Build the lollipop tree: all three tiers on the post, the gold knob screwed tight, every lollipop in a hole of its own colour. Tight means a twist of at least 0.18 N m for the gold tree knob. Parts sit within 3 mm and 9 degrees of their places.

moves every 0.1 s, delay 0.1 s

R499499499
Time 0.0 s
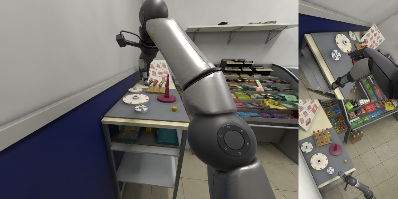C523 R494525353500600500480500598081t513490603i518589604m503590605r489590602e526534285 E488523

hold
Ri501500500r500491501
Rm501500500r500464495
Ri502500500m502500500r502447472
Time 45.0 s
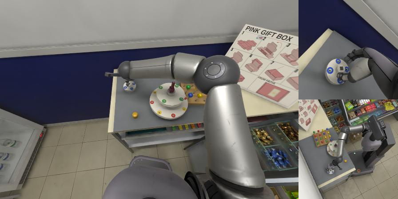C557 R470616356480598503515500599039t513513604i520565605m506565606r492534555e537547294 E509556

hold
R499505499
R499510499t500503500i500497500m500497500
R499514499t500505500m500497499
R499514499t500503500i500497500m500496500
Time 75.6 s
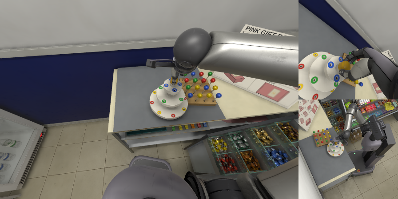C557 R524578322499600498556502583021t513523604i520556605m505556605r492534548e573523260 E509556

R500498499501570498500e442485522
R500498498501551498500
hold
R500498498r499501499
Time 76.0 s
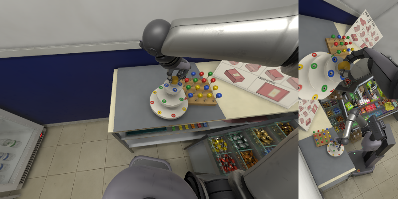C557 R524578322500600499593501537021t513522604i520556605m505556605r492535548e559519266 E509556

hold
hold
hold
R500498499500500500500t501510497i499494498m500495498
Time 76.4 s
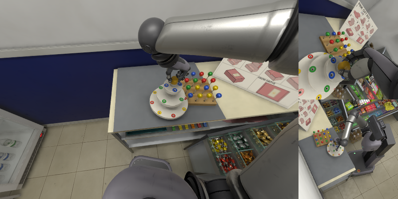C557 R524578322500600499595500531022t514522604i520556605m505556605r491536547e558519266 E509556

R500498499500497500500t501500500i500499500m500499500
R500498499500478500500t500499500i500502500m500502500
R499498499500456501500t500498500i500503500m500503500e536506485
R499499498500438501500t499497500i500504500m500504500
R499499499500430501500t499495500i500505500m500506500r500499502e562523480
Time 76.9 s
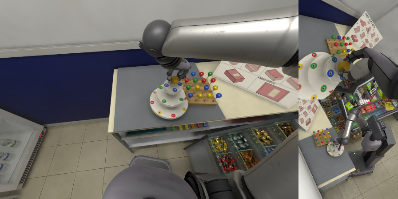C557 R524577322500600498577501563028t514519604i520560605m505559605r491536547e566520263 E509556

R499500499500427501500r501498505
R499500499501427501500m500502500r501498505
R499500499501426501500t499499500r500499505e556546486
R499499499501426500500r500500504
